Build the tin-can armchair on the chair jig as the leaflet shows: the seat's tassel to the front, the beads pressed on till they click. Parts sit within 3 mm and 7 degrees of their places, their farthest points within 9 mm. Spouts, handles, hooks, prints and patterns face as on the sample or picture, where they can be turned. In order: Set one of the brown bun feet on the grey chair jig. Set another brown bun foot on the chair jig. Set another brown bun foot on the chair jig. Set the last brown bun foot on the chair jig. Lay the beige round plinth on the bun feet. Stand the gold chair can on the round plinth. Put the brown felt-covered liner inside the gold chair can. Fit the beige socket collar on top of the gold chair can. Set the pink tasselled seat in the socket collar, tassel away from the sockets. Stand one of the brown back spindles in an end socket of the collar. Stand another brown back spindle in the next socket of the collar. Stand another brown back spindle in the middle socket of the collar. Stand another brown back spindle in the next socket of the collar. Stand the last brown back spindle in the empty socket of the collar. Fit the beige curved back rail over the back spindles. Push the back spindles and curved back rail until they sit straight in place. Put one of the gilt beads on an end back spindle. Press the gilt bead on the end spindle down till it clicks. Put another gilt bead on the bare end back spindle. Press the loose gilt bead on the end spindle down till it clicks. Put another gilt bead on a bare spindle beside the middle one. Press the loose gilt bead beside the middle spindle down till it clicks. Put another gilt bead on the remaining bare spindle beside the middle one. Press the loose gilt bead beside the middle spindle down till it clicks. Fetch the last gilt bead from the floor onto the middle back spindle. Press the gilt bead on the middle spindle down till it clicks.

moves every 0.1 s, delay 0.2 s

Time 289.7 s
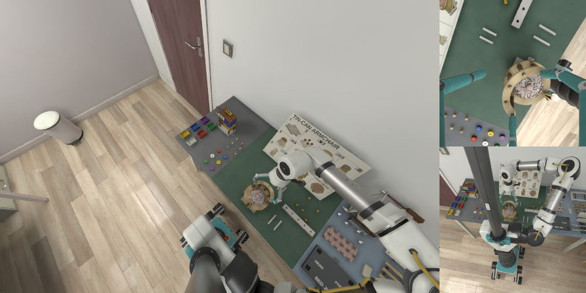C564 R557695290499600498421498438110t500439700i553532699m446531699e601597218

R499493499502495498500e498495493
R498489501502490498500t500502500i499498500m503499500
R496488506501485498500t500504500i496499498m504499500
R494491511500482499500t500504500i494498498
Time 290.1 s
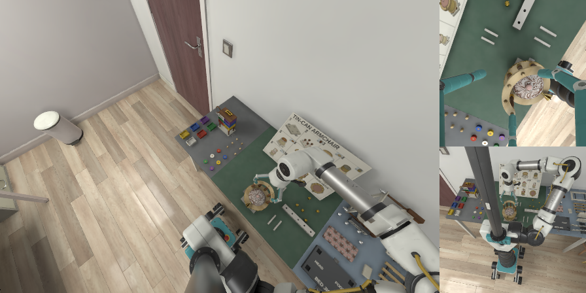C564 R557693290500600499423499436106t500439700i551527702m448529700e599596217

R493496513499483499500t500504500i498500499m503498500
R494500512499486499500t500504500i497499500m503498500
R495500508499491499500t500504500m503498500
Rt500504499i494497499m504497499
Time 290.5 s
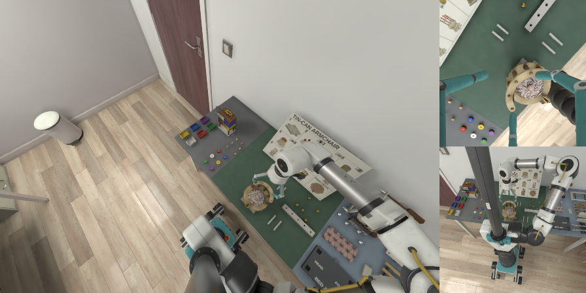C564 R556691293502600499438500422097t500444700i547526700m452528700e598596219

Rt500515498i481489497m518489497
Rt500504500i496498500m504498500
Rt500497501i506503501m497502501
Rt500492501i512507501m490506501
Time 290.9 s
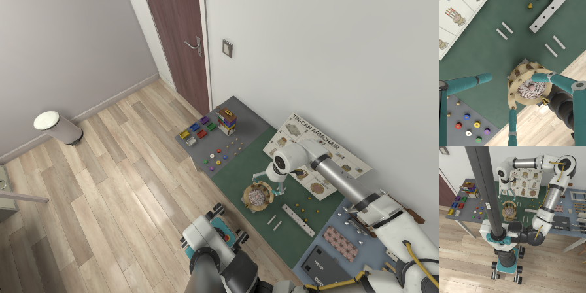C564 R555691294502600498442500418072t500455698i534520698m463521698e598596222

R499500500
hold
hold
hold
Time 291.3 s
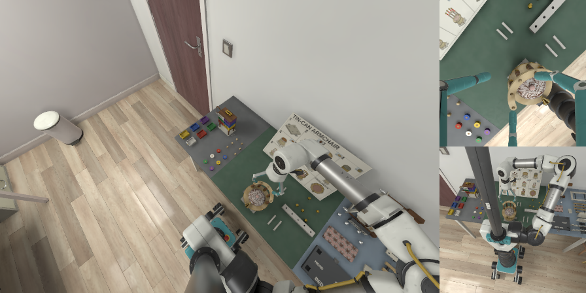C564 R555691294502600498442500419090t500448700i545526699m455526699e598596222

hold
R498502499
R498505499500499500500
R498506499
R498506499
R498505499
R498505500
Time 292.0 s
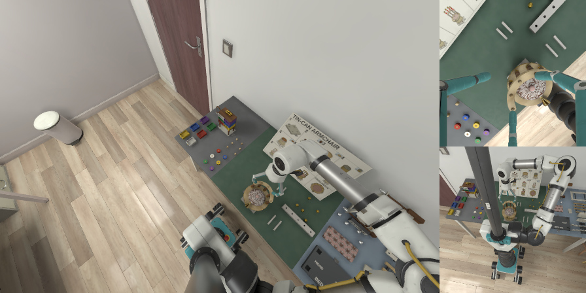C564 R555693294502600498443500418091t500448700i545526699m455526699e598597222

R499505500
R500507501500499500500
R500508501
R500509501501499500500
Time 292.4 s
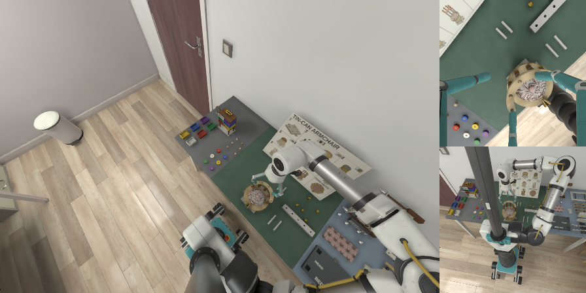C564 R555694294502600498443500418091t500448700i546526699m455526699e599597223

R501510501i499499501
R501511500
Rm500499502
Ri498500501m501499503
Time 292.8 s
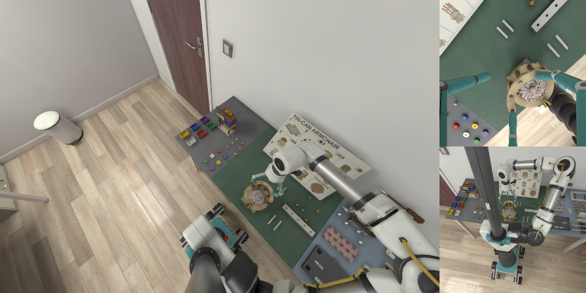C564 R556695295501600498444499417091t500448700i546526699m455526698e600599223

hold
Ri498500502m501499503
Ri497500502m501499503
R500509500m501499503
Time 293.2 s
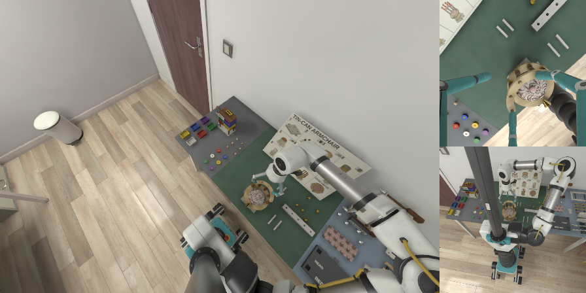C564 R556695295500600498444499417091t500448700i546526699m455526698e601599223

R500507500
R500503499m502499503
R499500499
R499497499501501498500
R499492499501508498500i498499500e495490493
R500487497502517499500i499499499
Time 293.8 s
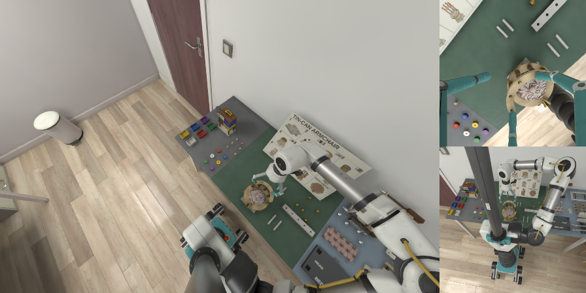C564 R556694295500600498444499417091t500448700i544526701m454526700e600599223

R503487493502525500500i501500499m501500499
R507491488502529501500m499500498
R510497485502531502500m499501498
R511501485502530502500
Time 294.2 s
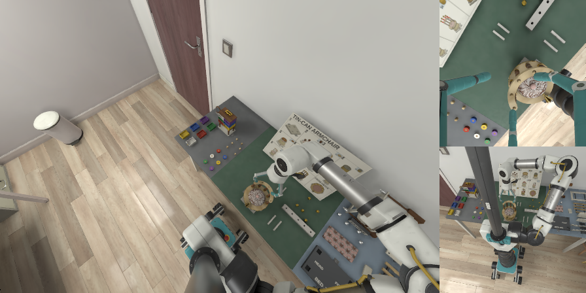C564 R556691294501600500431501428088t500448700i543525700m457525701e598595219

R509501487502525501500i501500500
R506501491501518501500e501496484
R503500495500510500500
R500500498500505500500
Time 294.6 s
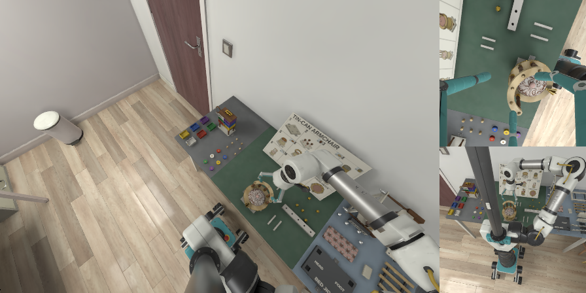C564 R560691289499600503410500457090t500448700i544526700m456526700e599593211

hold
hold
R499499500
hold
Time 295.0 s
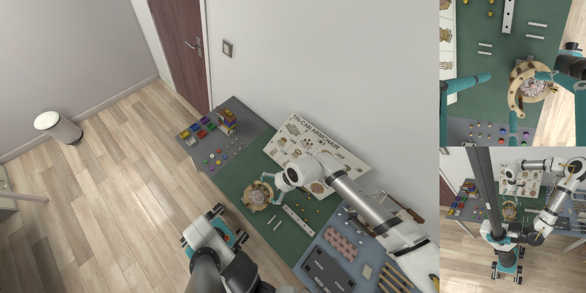C564 R561691288499600503406500465090t500448700i545526700m456526700e598592209

hold
hold
hold
R499499501
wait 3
R498502499500502500500
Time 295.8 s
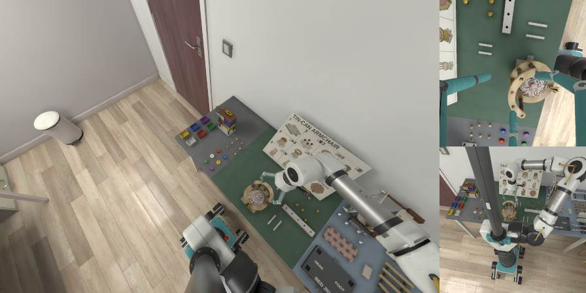C564 R561691288499600503406500465090t500448700i545526700m456526700e598592209

R498504498500503500500
R498506498
R499506499
R499505500
R499504501
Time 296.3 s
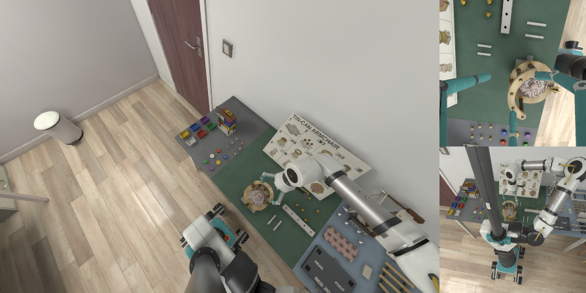C564 R561692287499600503405500468090t500448700i545526700m456526700e599592209

R499504501
R499506500
R500507500499500499500m499500501
R501509500
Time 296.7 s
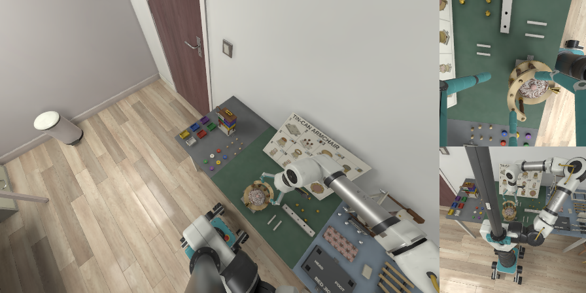C564 R561694288499600504405500468090t500448700i545526700m455526699e599593209

R501510501498499499500m500499501
R501510501
R501510501
Rm501499501
